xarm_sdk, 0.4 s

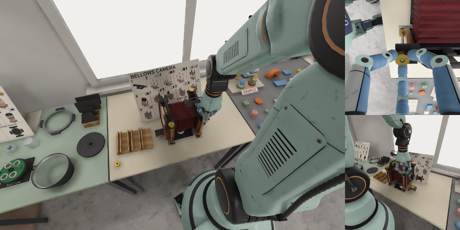R 276 -109 256, 0 -1 -100, 74 -67 0, 20, tips 0 -18 147, 15 9 146, -15 9 146. Base. Camera 33 177 771, 50 -26 -83, -46 -89 0
arm.set_servo_cartesian([276.3, -108.9, 256.1, 179.8, 0.2, 47.8])
arm.set_gripper_position(118)
arm.move_thumb(0.0, -17.9, 146.7)
arm.move_index(15.4, 9.3, 146.4)
arm.move_middle(-15.1, 9.2, 146.3)
base.move(0.0, 0.0, 0.0)

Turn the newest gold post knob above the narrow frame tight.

arm.set_servo_cartesian([276.3, -108.8, 257.6, 179.8, 0.2, 71.8])
arm.set_gripper_position(168)
arm.move_thumb(0.0, -22.4, 146.9)
arm.move_index(19.1, 11.6, 146.4)
arm.move_middle(-18.8, 11.8, 146.3)
base.move(0.2, 0.0, 0.0)
